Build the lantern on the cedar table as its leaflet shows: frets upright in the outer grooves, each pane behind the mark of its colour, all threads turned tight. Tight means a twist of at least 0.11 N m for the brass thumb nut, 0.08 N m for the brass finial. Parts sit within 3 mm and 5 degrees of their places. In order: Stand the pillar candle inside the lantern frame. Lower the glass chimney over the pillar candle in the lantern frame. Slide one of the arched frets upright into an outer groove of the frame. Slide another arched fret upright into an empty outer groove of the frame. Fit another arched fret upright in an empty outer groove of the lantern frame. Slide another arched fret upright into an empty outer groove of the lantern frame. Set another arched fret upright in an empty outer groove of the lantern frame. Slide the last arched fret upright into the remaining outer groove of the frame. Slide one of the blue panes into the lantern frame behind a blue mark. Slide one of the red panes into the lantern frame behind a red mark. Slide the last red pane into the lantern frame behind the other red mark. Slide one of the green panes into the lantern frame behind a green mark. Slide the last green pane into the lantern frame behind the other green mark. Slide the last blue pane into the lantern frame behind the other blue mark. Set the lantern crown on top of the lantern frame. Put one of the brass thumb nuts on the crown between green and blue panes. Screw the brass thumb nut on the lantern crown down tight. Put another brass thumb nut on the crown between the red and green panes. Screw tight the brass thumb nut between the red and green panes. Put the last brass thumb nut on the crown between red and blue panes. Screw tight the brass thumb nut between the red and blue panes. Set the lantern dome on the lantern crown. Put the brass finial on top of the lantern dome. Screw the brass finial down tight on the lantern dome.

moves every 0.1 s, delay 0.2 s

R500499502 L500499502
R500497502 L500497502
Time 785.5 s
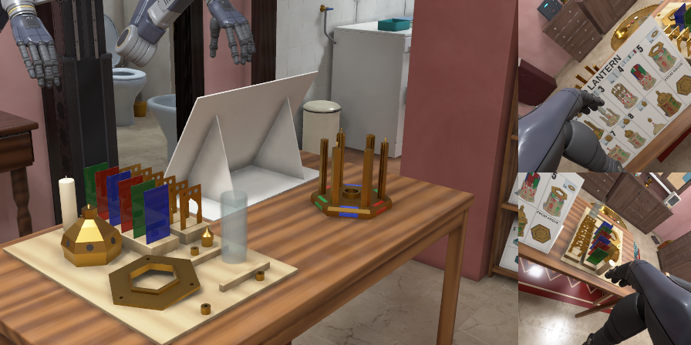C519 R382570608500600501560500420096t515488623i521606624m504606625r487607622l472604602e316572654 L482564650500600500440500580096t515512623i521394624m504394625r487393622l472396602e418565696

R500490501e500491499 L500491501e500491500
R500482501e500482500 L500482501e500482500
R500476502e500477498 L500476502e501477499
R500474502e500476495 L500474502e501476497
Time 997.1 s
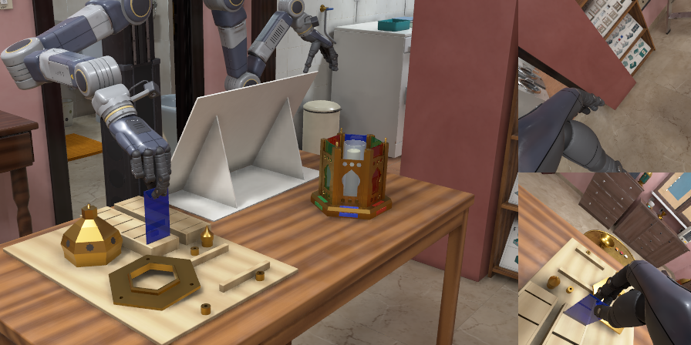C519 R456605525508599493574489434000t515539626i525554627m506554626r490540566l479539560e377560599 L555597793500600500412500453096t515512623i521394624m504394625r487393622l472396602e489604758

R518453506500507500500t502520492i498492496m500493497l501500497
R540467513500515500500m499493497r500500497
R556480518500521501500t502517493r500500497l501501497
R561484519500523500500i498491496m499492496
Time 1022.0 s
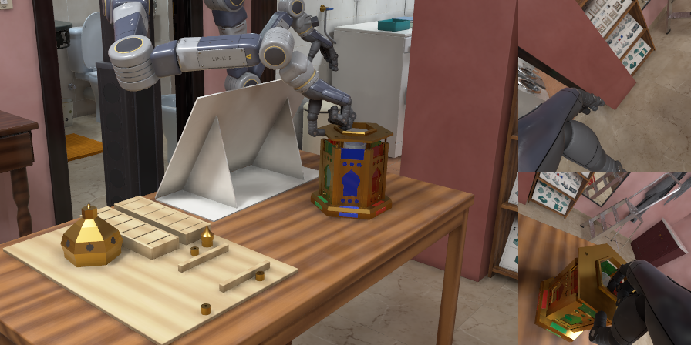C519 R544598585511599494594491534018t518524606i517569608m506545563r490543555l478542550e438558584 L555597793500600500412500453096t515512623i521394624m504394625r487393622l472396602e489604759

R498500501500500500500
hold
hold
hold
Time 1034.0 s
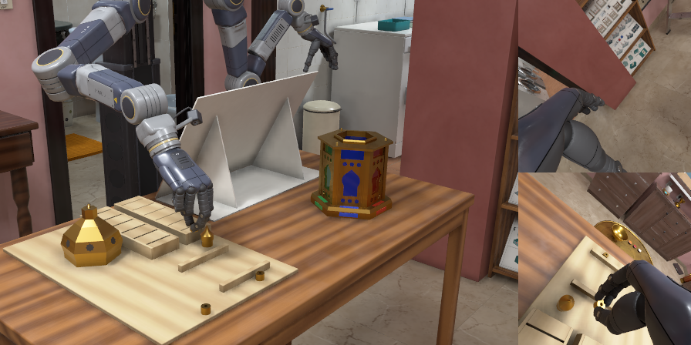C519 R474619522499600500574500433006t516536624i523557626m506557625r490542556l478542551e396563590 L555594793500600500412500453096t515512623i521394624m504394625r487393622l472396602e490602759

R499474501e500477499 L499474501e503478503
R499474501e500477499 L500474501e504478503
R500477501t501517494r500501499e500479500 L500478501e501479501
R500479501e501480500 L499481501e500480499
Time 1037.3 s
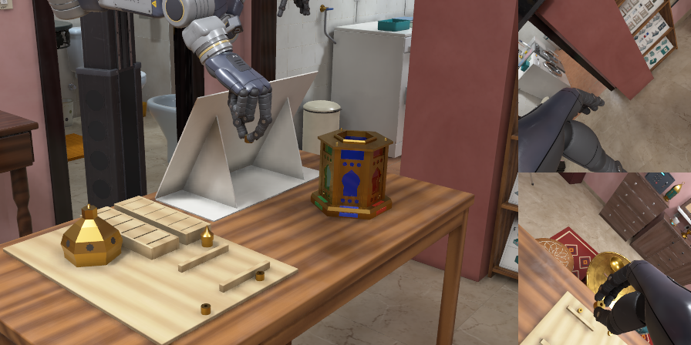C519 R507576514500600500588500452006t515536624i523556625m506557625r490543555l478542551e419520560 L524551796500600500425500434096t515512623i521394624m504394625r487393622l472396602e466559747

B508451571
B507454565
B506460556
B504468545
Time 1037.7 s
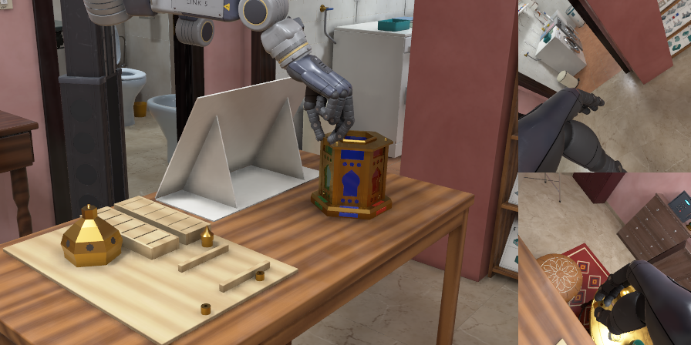C519 R540576514499600500596501472006t514536624i523556625m506557625r490543555l478542551e443520541 L495550794500600500441500419096t515512623i521394624m504394625r487393622l472396602e449559733

B503477533
R498497504 B501486520
hold
hold
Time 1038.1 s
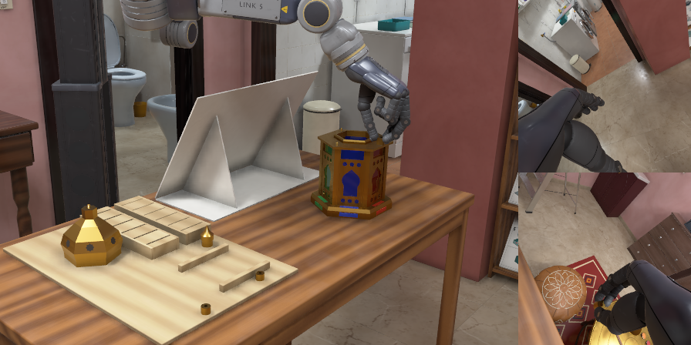C519 R559576517499600500599501485006t514536624i523556625m506557625r490543555l478542551e456520533 L479550789500600500452500412096t515512623i521394624m504394625r487393622l472396602e442559725

hold
hold
hold
hold
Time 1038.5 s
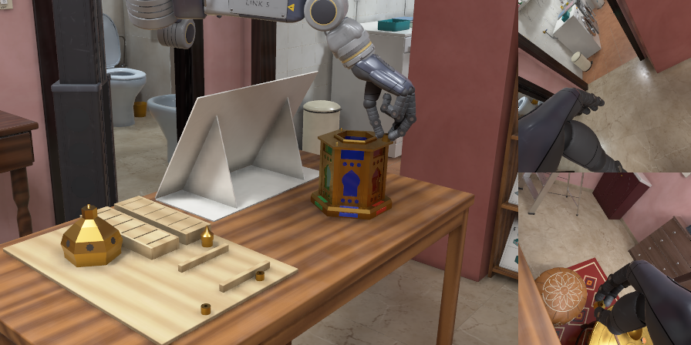C519 R559576519500600500599500485006t514536624i523556625m506557625r490543555l478542551e456520533 L478551790500600500452500412096t515512623i521394624m504394625r487393622l472396602e442559725

Rt502517494i499490496
hold
hold
R493495509500496500500
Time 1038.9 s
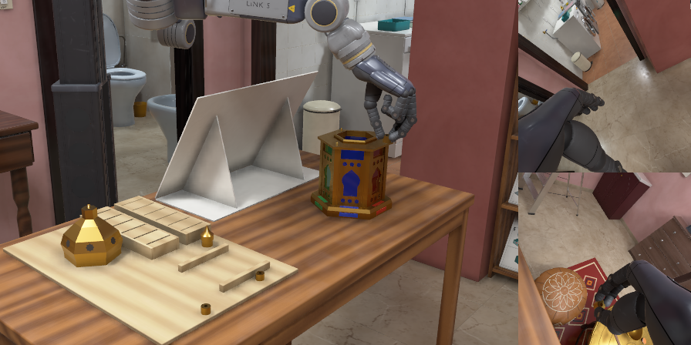C519 R559576518499600500599501485005t514536624i524556625m506557625r490543555l478542551e456520533 L478551789500600500452500412096t515512623i521394624m504394625r487393622l472396602e442559725

R487493517500490500500
R478499530500482500500
R469506542500476500500e473511503
R466509549500472500500e474512505
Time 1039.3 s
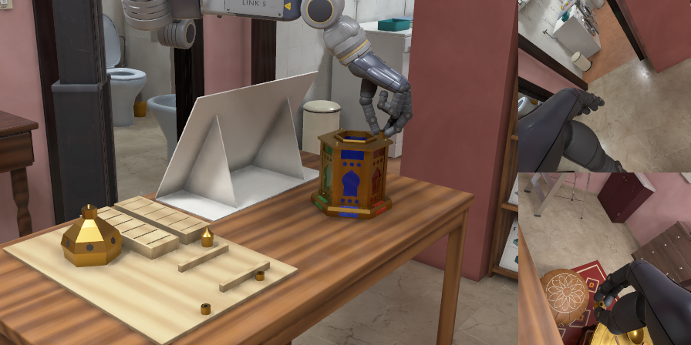C519 R556574523500600499600500495005t514536624i525555625m506557625r490543555l478542551e451522533 L478551789500600500452500412096t515512623i521394624m504394625r487393622l472396602e442559725

R469510552500470500500e480512506
R478511553501469500500e493510506
R488512554501469501500t503518494i497492497e506508505
R498514555501469501500e520505504
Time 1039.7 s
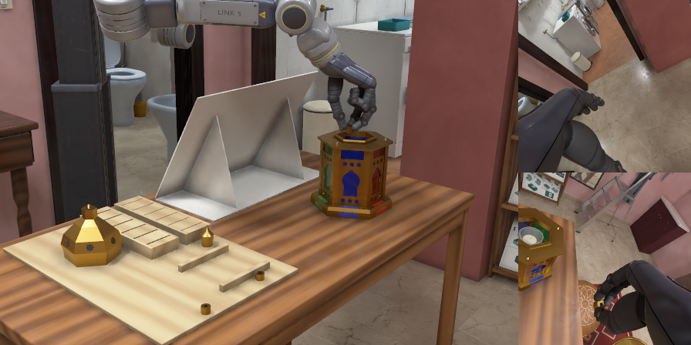C519 R542579544501600499593500537005t515536624i525555625m506557625r490543555l478542551e442527535 L478551789500600500452500412096t515512623i521394624m504394625r487393622l472396602e442559725

R506514554501469501500e531504505
R510514552500470500500e537503507
R511514548500473500500e538502509
R507517532500482500500e527504510
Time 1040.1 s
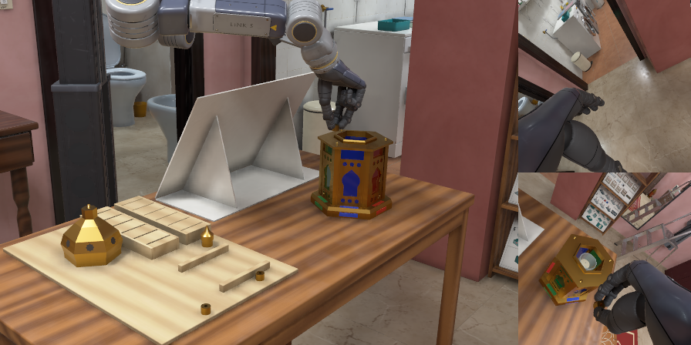C519 R543585567500600500567500575006t515536624i524556625m506557625r490543555l478542551e454529538 L478551789500600500452500412096t515512623i521394624m504394625r487393622l472396602e442559725

R502519515501492500500e513507509
R499513504e504505505
R499504500
R499500500500500499500
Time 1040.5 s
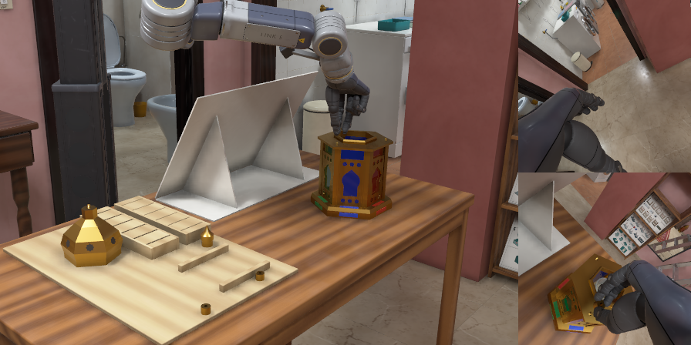C519 R546592579500600500548500588006t515536624i524556625m506557625r490543555l478542551e461531541 L478551789500600500452500412096t515512623i521394624m504394625r487393622l472396602e442559724

hold
hold
R498499498
R497499495
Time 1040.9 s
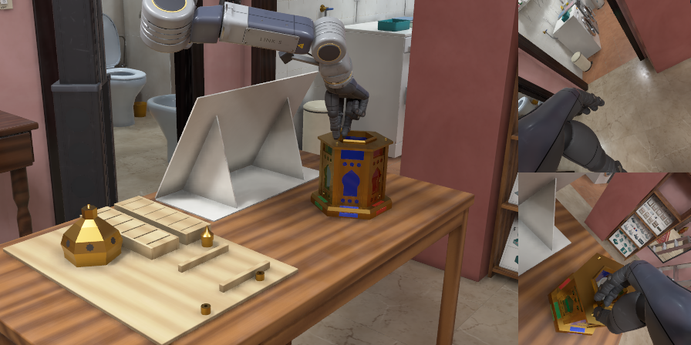C519 R546593579500600500548500588006t515536624i524556625m506557625r490543555l478542551e461531541 L478551789500600500452500412096t515512623i521394624m504394625r487393622l472396602e442559724

R497499494
R497499494500500501500
hold
hold
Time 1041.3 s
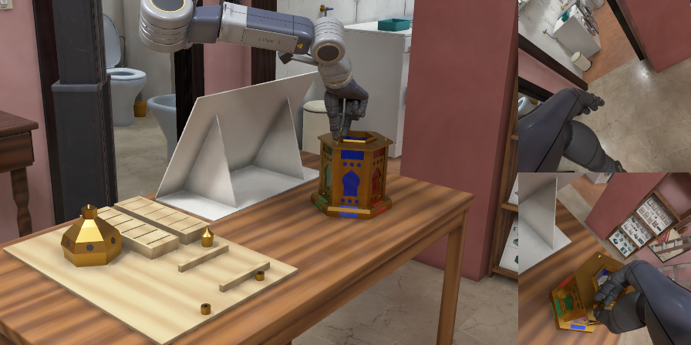C519 R545593577500600500548500588006t515536624i524556625m506557625r490543555l478542551e461531541 L478551789500600500452500412096t515512623i521394624m504394625r487393622l472396602e442559724

R499500500
hold
hold
hold
R498501500
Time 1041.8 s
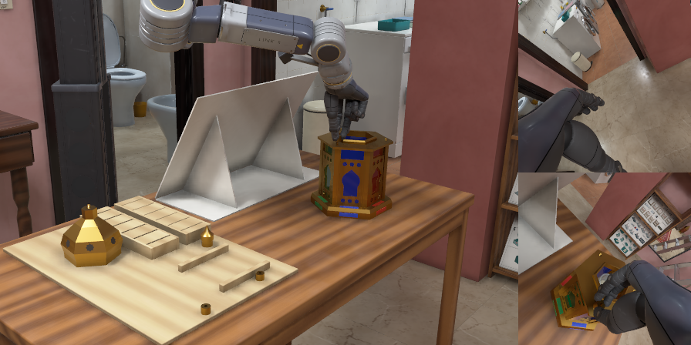C519 R545593577499600500548500588006t515536624i524556625m506557625r490543555l478542551e461531541 L478551789500600500452500412096t515512623i521394624m504394625r487393622l472396602e442559724

R498503500
R499504500
R499503500499500499500
hold
hold
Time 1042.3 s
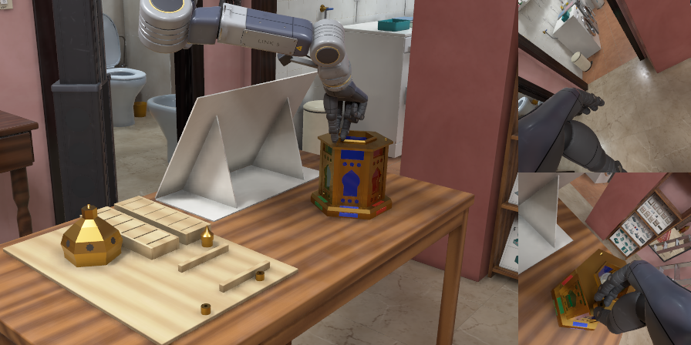C519 R545594576500600500548500588006t515536624i524556625m506557625r490543555l478542551e460531541 L478551789500600500452500412096t515512623i521394624m504394625r487393622l472396602e442559724

R499500501t501517493m499492496
R499500501500502500500t501515495i498492497m499493497
R499501501500515500500t501514495i499493497m500494497
R499502501500530500500t501513496i499494498m500495498
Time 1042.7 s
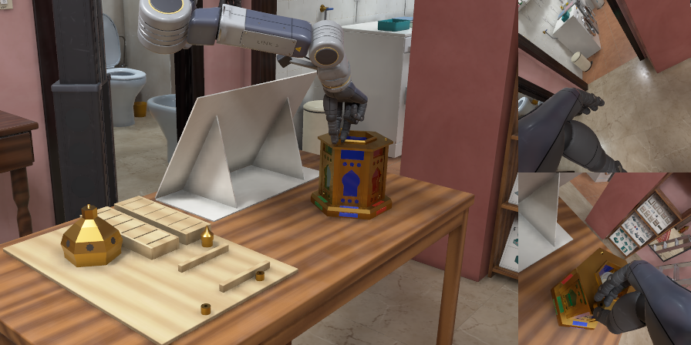C519 R545595577500600499549500587006t515535624i524556625m505556625r490543555l478542551e460532541 L478551789500600500452500412096t515512623i521394624m504394625r487393622l472396602e442559724

R498502500500539500500t501512496m500496498e473509502
R498502501500542500500i499495498
R499502501500543500500t502511496
R499502502500545500500
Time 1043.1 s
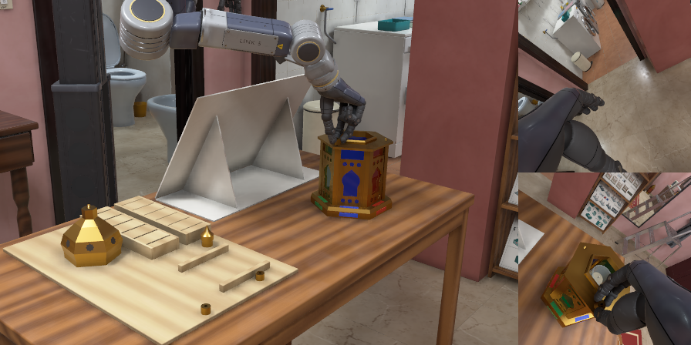C519 R545595577500600499586501551006t514536624i524556625m505557625r490543555l478542551e449536542 L478551789500600500452500412096t515512623i521394624m504394625r487393622l472396602e442558724

R499501502500546499500t503511497i498496499
R500501501500549499500t503510497
R500500501500552500500
R500501501499554500500e520522543
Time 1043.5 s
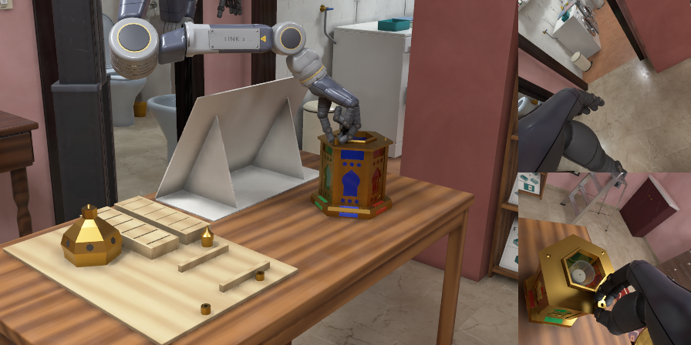C519 R545595577500600500599500485006t514535624i524556625m505557625r490543555l478542551e443550559 L478551789500600500452500412096t515512623i521394624m504394625r487393622l472396602e442559724

R500501500499555500500
R499501500500555500500e544498511
R499501500500554499500
R500500500499548500500
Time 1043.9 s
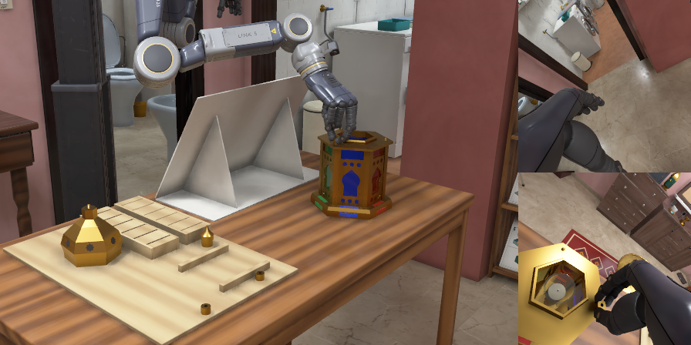C519 R545595577500600501557501418006t514535624i523556625m505557625r490543555l478542551e456555572 L478551789500600500452500412096t515512623i521394624m504394625r487393622l472396602e442559725

R499500501499539500500
R499500501500523500500
hold
hold
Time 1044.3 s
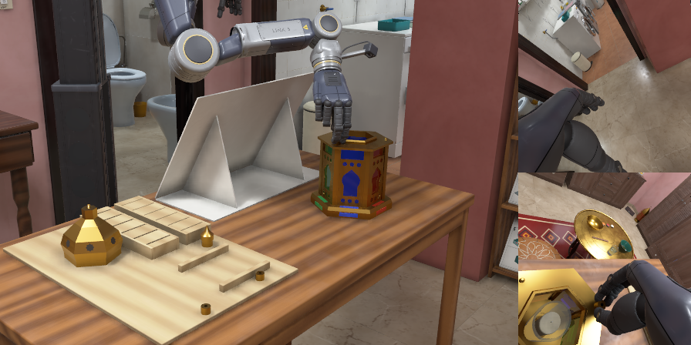C519 R545595577500600499505499400006t514535624i523556626m505557625r490543555l478542551e471552575 L478551789500600500452500412096t515512623i521394624m504394625r487393622l472396602e442559725

Rt502507498i499496498m500496499
R499500500500498500500t500502499i500498499m500499499
R499498500500491500500t500499500i500501500m500501500e495500494
R499495500500481500500t500498500i500502500m500502500
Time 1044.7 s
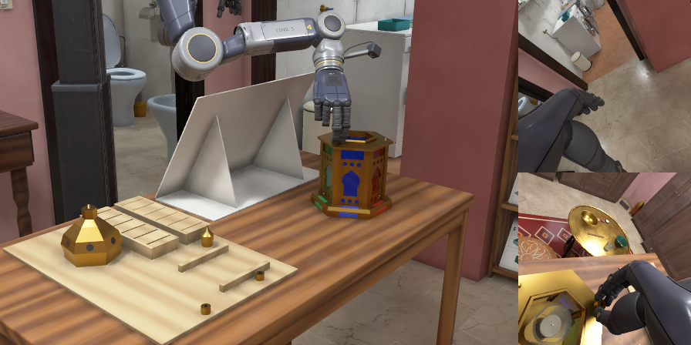C519 R545595577500600500505500400007t515535624i524557625m505558625r490543555l478542551e471552575 L478551789500600500452500412096t515512623i521394624m504394625r487393622l472396602e442559725

R499495500500465500500t500497500i499503500m500503500
R498495500500450501500t500497500e454510492
R498497500500444501500t500499500i500502500m500502500e450508493
R498499499500443500500t500499500i500503500r500498502l500499502e456503491
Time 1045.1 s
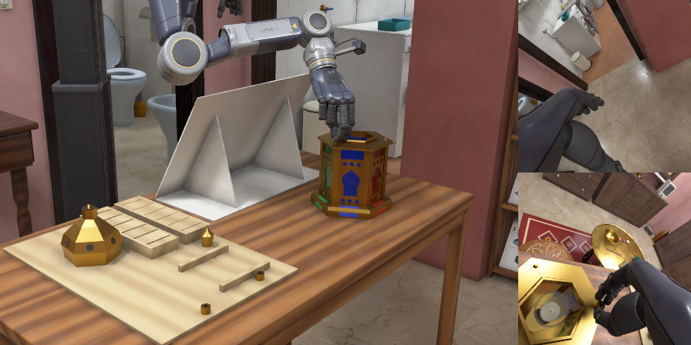C519 R545593577499600500553500415013t514532624i523560625m505561625r490543555l478542551e458555571 L478551789500600500452500412096t515512623i521394624m504394625r487393622l472396602e442559725

R499500499500445499500r500499503l500499503
R499500499500446500500i500502500m501501500r500498507l501498506e480482462
R499500499500448500500l501499503
R498501497501451501500r500499503l501498503
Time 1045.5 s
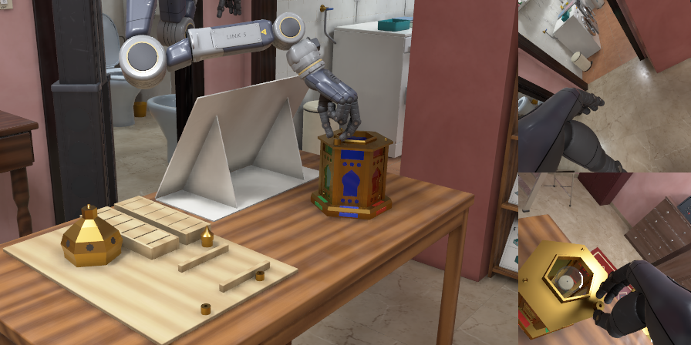C519 R545593578500600499598500482016t514532624i523563625m506562625r490541559l478541554e444553563 L478551789500600500452500412096t515512623i521394624m504394625r487393622l472396602e442559725

R498500497501453501500r500500502l501499503
R499499497501454501500r500500502
R500499498501455500500l500500502
R500498499501453500500r500500502l500500501
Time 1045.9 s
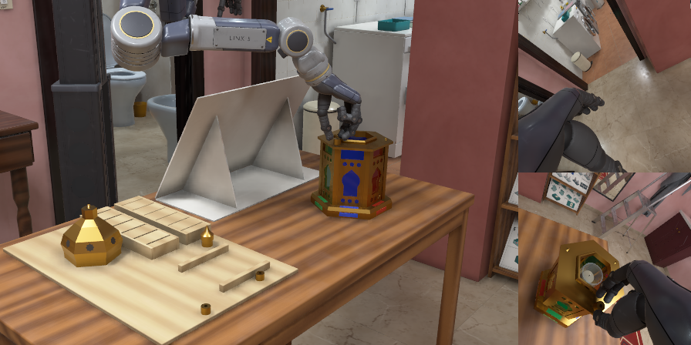C519 R544593577499600498586502551016t514531624i523563625m506563625r490540564l479539558e449537543 L478551789500600500452500412096t515512623i521394624m504394625r487393622l472396602e442559725

R500498500501449501500r500500502l500500501
R501498500501446501500
R501498500501443500500
R500498500501441500500e562477519
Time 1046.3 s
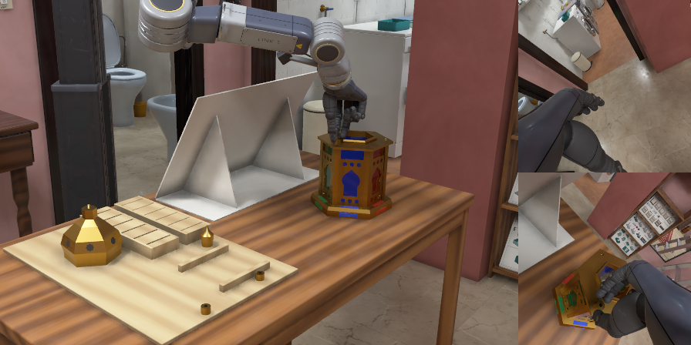C519 R544593577499600499528501596016t514531624i523563625m506563625r490540566l479539559e466529541 L478551789500600500452500412096t515512623i521394624m504394625r487393622l472396602e442559725

R500498501500441500500
R500499501500441500500
R499501500499441500500e551481540
R499502500499447500500
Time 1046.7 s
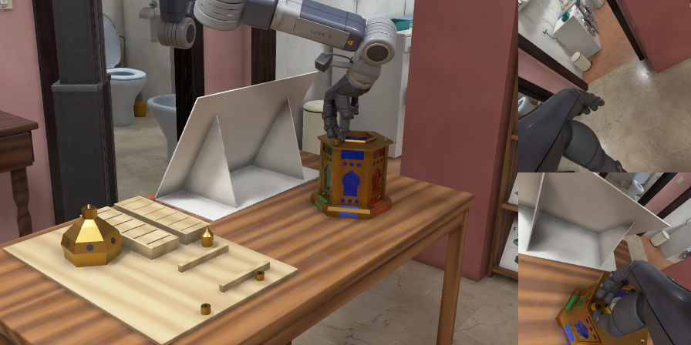C519 R545593577500600500444500583016t514531624i523563625m506563625r490540566l479539560e491520552 L478551789500600500452500412096t515512623i521394624m504394625r487393622l472396602e442559725

R499504499499460501500
R499504499499474501500
R499502499499488500500
hold
